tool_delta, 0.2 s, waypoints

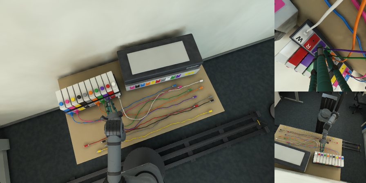R -223 1231 260, -34 43 84, 17 90 -40, 27. Base. Camera 1303, -1 96 27, 100 1 0

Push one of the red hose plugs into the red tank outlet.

R495495466500491496500 B500500500
